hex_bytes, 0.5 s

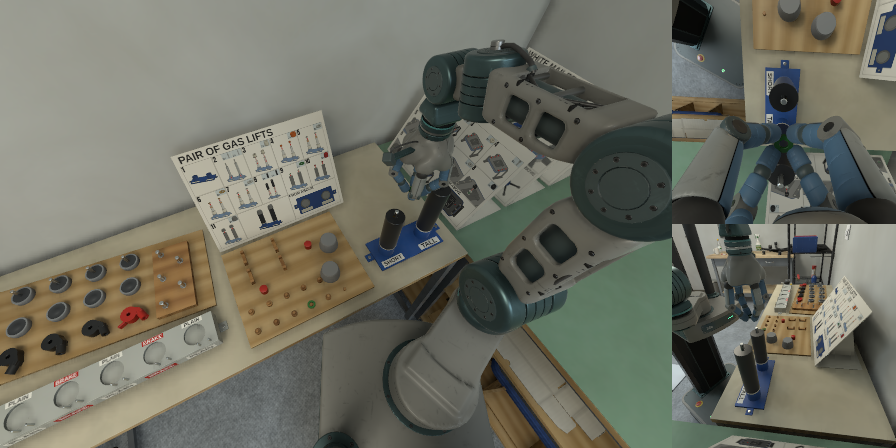R 178 512 432, -1 100 0, 27 0 96, 17, tips 0 -18 157, 17 0 157, 0 18 157, -19 0 157. Base. Head 1 57. Camera 788, 0 84 55, 100 0 0

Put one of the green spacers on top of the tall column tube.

4D3AE1786800800800FC4800800800800800800800800800800800800800800800800800
